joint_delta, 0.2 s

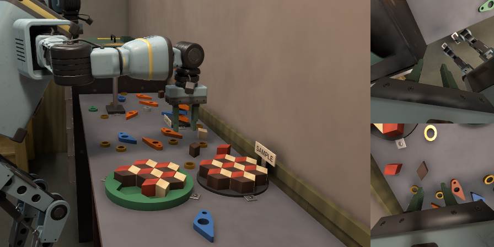R joints 122 109 -87 99 -90 94 103, 288 -662 74, 0 -1 -100, -92 39 0, 43. L joints 153 41 -92 133 120 -88 31, 326 140 201, 0 1 -100, -87 -49 -1, 43. Torso joints 351. Base. Camera -400 -1413 401, 65 70 -30, 75 -66 5

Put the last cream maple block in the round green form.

R488430507479503492604500 L499500500500499501500500 B500500500
